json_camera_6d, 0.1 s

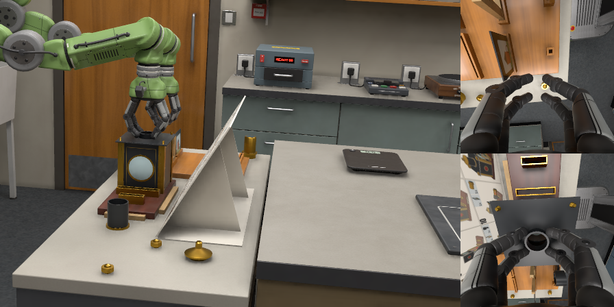R -220 -56 1687, -6 96 27, -99 -9 10, 29, tips 20 -22 145, 18 22 145, -18 21 145, -18 -22 146. L -218 -105 2074, -6 97 25, -97 -11 21, 14, tips 18 15 146, 18 -15 146, -18 -15 147, -18 15 147. Base. Camera 543, 6 -97 -25
{"right": {"position": [-0.220, -0.056, 1.687], "rotation": [-0.122, 0.261, -0.958, -0.991, -0.088, 0.103], "gripper": 0.029, "thumb": [0.020, -0.022, 0.145], "index": [0.018, 0.022, 0.145], "middle": [-0.018, 0.021, 0.145], "ring": [-0.018, -0.022, 0.146]}, "left": {"position": [-0.218, -0.105, 2.074], "rotation": [-0.226, 0.230, -0.947, -0.972, -0.110, 0.206], "gripper": 0.014, "thumb": [0.018, 0.015, 0.146], "index": [0.018, -0.015, 0.146], "middle": [-0.018, -0.015, 0.147], "ring": [-0.018, 0.015, 0.147]}, "base": [0.000, 0.000, 0.000]}

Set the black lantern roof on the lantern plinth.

{"right": {"position": [-0.220, -0.055, 1.687], "rotation": [-0.122, 0.262, -0.957, -0.991, -0.089, 0.102], "gripper": 0.049, "thumb": [0.018, -0.033, 0.146], "index": [0.018, 0.033, 0.146], "middle": [-0.018, 0.030, 0.146], "ring": [-0.018, -0.030, 0.147]}, "left": {"position": [-0.218, -0.105, 2.074], "rotation": [-0.227, 0.230, -0.946, -0.972, -0.110, 0.206], "gripper": 0.014, "thumb": [0.018, 0.016, 0.146], "index": [0.018, -0.014, 0.146], "middle": [-0.018, -0.015, 0.147], "ring": [-0.018, 0.015, 0.147]}, "base": [0.000, 0.000, 0.000]}
